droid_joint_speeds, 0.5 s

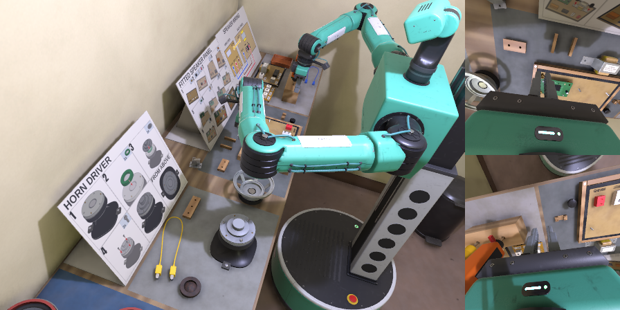R joints 111 71 -114 134 -89 82 63, 405 -310 129, 0 0 -100, 2 100 0, 19. L joints 91 30 -96 105 88 -85 74, 546 84 102, 1 0 -100, -2 -100 0, 8. Torso joints 564. Base. Camera 371 1124 950, 14 -73 -67, -95 -29 12

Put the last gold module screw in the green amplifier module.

[0.00, 0.00, 0.00, 0.00, 0.00, 0.00, 0.00, 0.83, -0.06, -0.36, -0.04, 0.01, -0.07, 0.04, 0.37, 1.00, 0.001, 0.000, 0.000, 0.000]
